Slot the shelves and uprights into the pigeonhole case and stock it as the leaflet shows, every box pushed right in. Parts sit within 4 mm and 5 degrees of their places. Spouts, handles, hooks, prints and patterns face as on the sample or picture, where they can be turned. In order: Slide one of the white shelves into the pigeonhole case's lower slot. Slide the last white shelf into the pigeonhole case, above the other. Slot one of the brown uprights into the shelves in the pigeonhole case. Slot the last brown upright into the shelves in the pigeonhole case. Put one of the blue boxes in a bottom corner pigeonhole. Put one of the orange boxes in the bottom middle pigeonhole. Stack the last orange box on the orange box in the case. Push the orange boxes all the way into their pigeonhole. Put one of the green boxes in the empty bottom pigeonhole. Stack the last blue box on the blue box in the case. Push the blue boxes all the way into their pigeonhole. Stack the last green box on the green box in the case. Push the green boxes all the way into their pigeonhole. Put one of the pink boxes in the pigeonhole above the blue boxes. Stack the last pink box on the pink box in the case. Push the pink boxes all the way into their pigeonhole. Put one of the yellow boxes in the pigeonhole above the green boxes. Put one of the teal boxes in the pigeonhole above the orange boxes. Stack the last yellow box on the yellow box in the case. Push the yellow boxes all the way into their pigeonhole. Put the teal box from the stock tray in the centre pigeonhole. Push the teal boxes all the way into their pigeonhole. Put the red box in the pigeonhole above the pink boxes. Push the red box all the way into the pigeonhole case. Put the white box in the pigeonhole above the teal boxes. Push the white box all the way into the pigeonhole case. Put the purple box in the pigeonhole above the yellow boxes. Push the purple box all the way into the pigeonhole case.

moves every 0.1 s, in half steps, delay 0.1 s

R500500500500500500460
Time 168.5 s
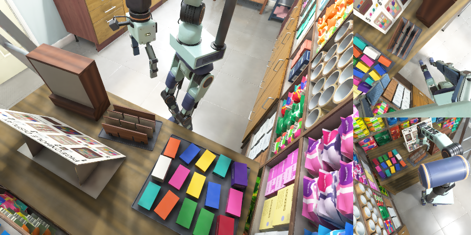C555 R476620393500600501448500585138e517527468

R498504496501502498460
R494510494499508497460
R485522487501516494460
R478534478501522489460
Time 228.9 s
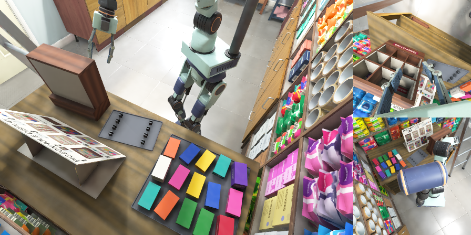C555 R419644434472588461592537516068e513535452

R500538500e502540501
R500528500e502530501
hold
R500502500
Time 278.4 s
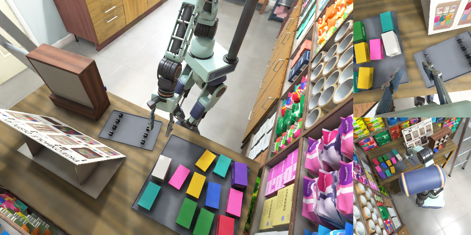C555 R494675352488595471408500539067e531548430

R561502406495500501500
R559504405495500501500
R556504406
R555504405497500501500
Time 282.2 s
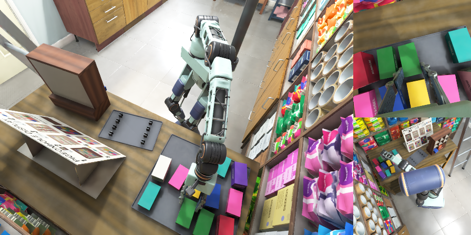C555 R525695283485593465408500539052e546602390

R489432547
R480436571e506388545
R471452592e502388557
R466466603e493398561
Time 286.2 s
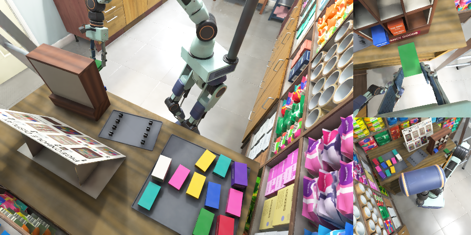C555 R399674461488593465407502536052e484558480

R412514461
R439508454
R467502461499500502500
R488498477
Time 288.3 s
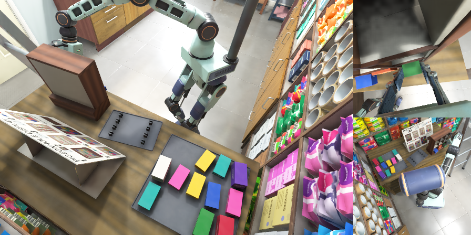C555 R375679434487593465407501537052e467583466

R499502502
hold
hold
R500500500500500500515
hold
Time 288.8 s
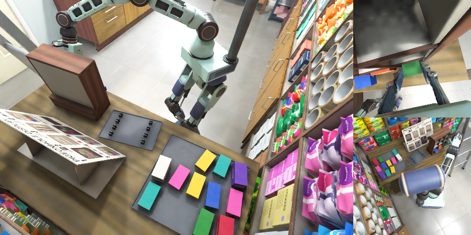C555 R375679434487593465407501537052e467583466

hold
hold
hold
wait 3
R503484506
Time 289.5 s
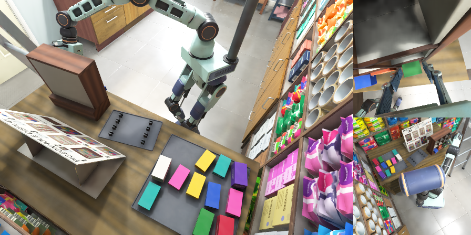C555 R375679434487593465407501537067e467583466

R509466512
R526444519e527450502
R546436520500498500500
R575450506
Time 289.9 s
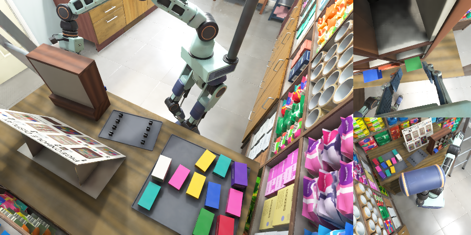C555 R379671437487593465407500537067e470577467

R598478489503498499500
R608498477504498498500
R610504469505498496500
R609508466505498496500
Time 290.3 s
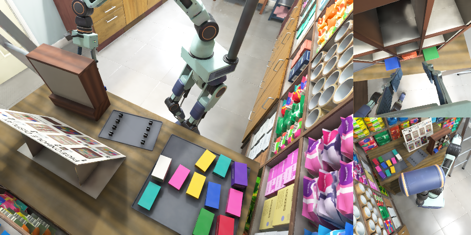C555 R400666434487593466407500536067e484559467

R605510461506498497500
R605510457506498497500
R603510453505496496500
R602510450505496496500
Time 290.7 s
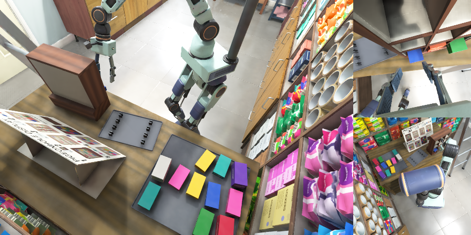C555 R423668425488595470406499535067e498549464

R598512450506498497500
R600512446506498497500
R599510444505498496500
R595510444505498496500
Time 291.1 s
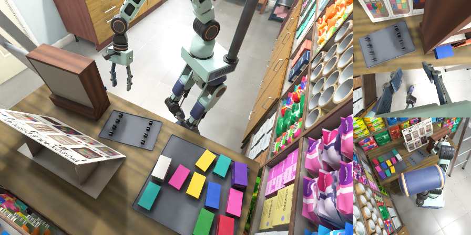C555 R444670414490596474406500533067e509543460

R594510441504498498500
R596510437504498498500
R591508437
R590508436501498498500
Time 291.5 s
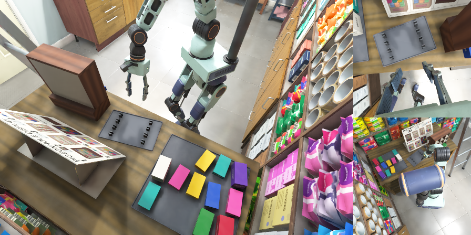C555 R465672400492597477405500532067e518540455

R589508433
R591508430e536502465
R590508427498498499500e537504464
R586508427498496499500
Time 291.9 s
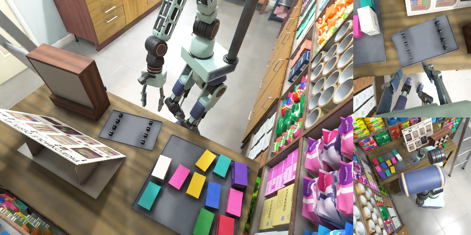C555 R484674386492597477405500531067e526540449

R583506428497496501500
R584506426496498500500
R586506422493498500500
R581506422
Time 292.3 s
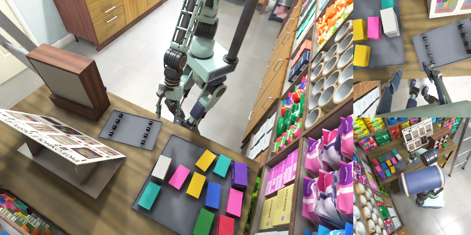C555 R503676369492596475404500529067e533542441

R580504421495498501500
R579504418493498500500
R577504417493498500500
R575504416493498500500
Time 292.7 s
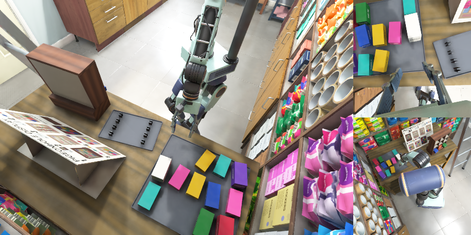C555 R520677352491595471404500528067e542545432

R575504416493498500500
R574504415493498500500
R572504414495498501500e554538457
R570504411495498501500
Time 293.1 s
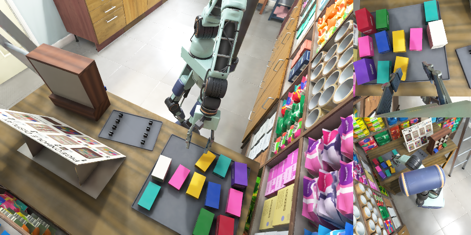C555 R536678333491594467404500527067e552552423

R567504411495498501500
R562506411
R558508415497498501500
R540512433
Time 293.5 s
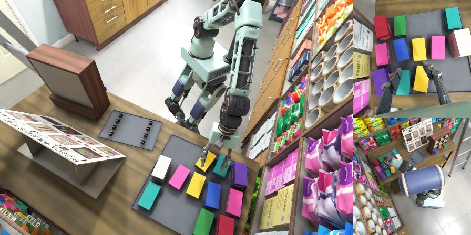C555 R550679314490593465403500526067e562562413

R521512459497498501500
R508506482
R503502495
hold
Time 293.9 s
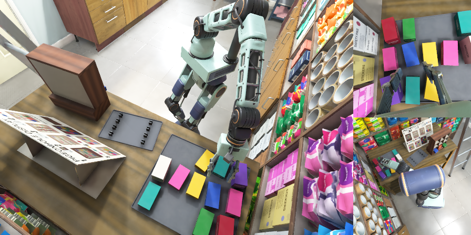C555 R554681306490593464403499525067e565570407

hold
hold
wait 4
R497512494500500500495
R495526485
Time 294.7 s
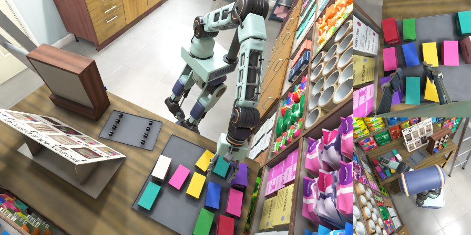C555 R554681306490593464403499525067e565570407

R495538481
R495540481498498499500
R497534485
R497528489
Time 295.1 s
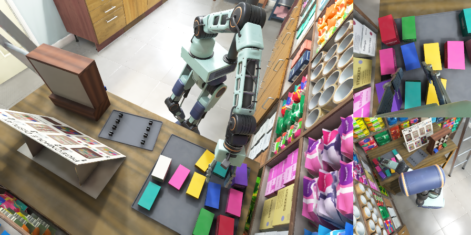C555 R553688303490593464403500524062e564576403

R499522490
R498524492
R498522492
R498518492
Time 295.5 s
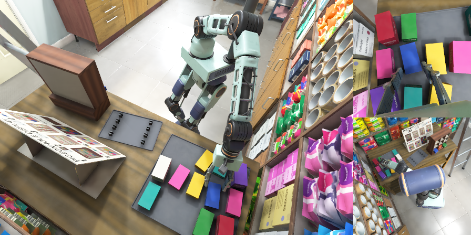C555 R553694300491593464403500524062e563580400

R499510495
hold
hold
R500500500500500500488
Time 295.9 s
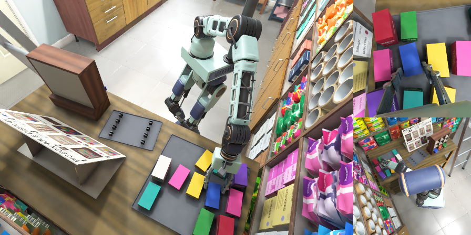C555 R552697299491593463403500524062e563583399

hold
R500500500
hold
hold
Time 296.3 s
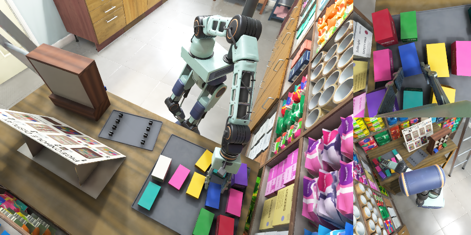C555 R552697299491593463403500524052e563583399

hold
R500484500
R500464504
R490442522500502500500
R478432543
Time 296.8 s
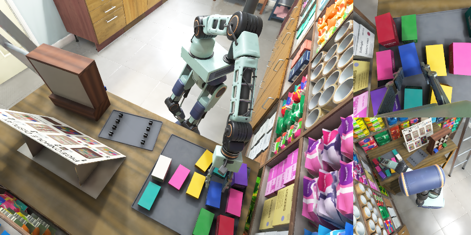C555 R552692300491593463403500524052e563580400

R465438565
R453452582501502498500
R445464588
R440470588502502501500
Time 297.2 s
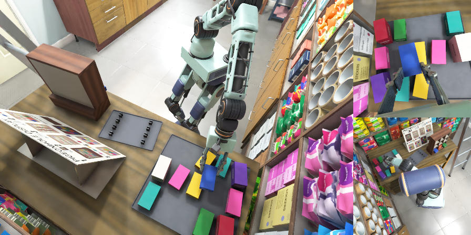C555 R544679315491592463403501526052e559564410

R439476590502502501500
R439478587
R436480588503502499500
R434484587503504499500
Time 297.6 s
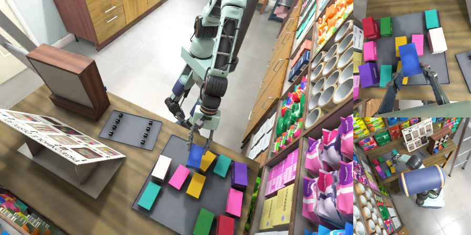C555 R531674334490593463404501526052e551551423

R435486585
R432486586
R431488585502502501500
R429490584
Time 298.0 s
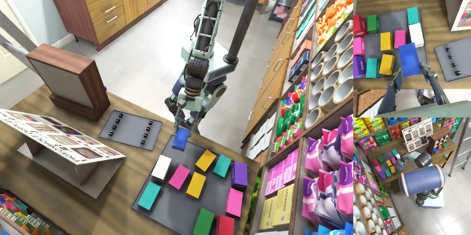C555 R517670353490593464404501528052e543543436

R430492582500502500500
R428492586
R426494585502502501500
R427494583502504501500
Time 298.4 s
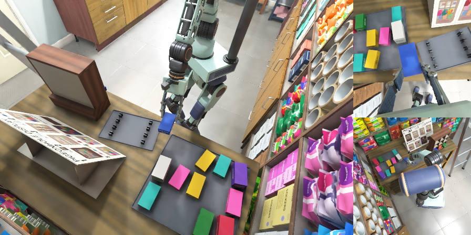C555 R501668372490593463404501529052e535538449

R426496582
R424496581
R424498581502502501500
R424498581e489498524
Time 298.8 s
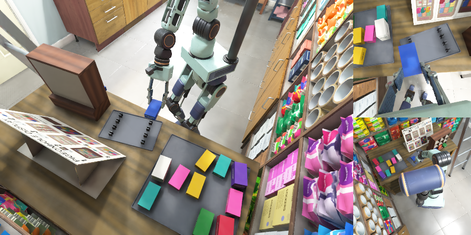C555 R486667389489593464405501531052e530536459

R424500581502502501500
R422500580
R421502577502502501500
R421502577
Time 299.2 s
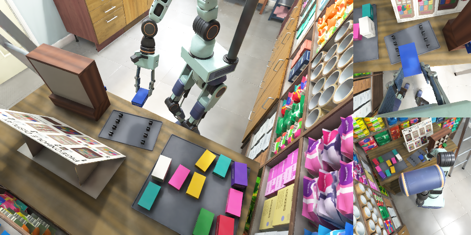C555 R469667407489593464405501532052e526536464

R420502576500502500500
R421502574500502500500
R418502575502504501500
R418504575
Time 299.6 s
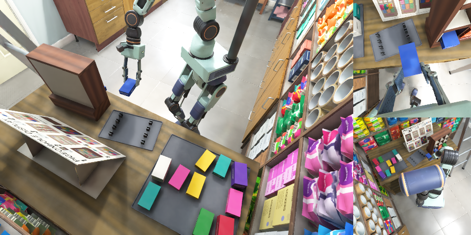C555 R452668423489593464406501533052e518538468

R415506571
R415506569502502501500
R414506561
R416506554499504502500
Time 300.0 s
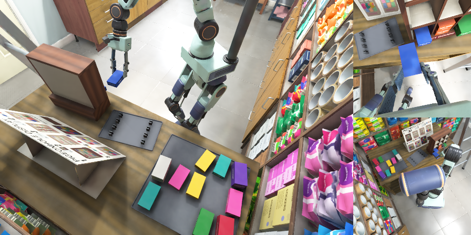C555 R434669439488593465406501535052e507542470

R434504531
R458502508
R481500496
hold
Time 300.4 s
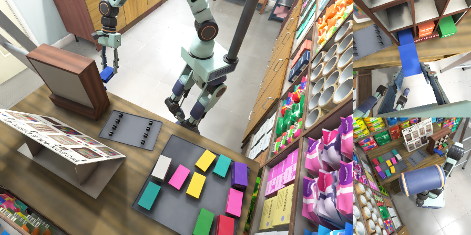C555 R421670444488593465407501536052e498547472

R500500500
hold
hold
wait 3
R495500488
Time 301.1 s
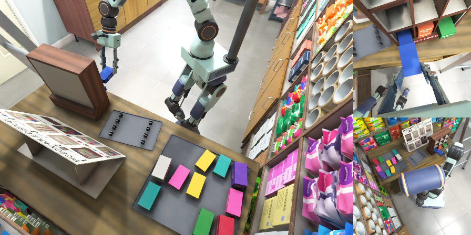C555 R421670444487593465407501536052e497547472

R490500473
R484502456501498498500
R478502446
R476502440500498500500
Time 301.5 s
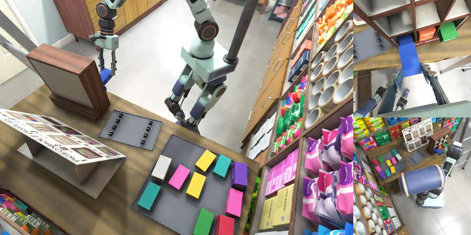C555 R419670439488593465407501536052e496549470

R477500439
R479500440
R480500442
R484504456
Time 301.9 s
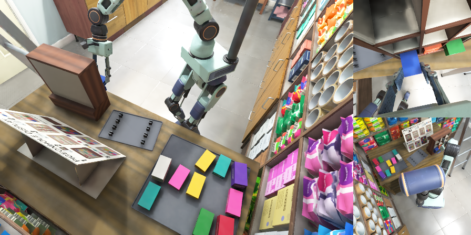C555 R414671426489593465406501535052e492552463

R489506471
R495510485
R498508496
R500504500
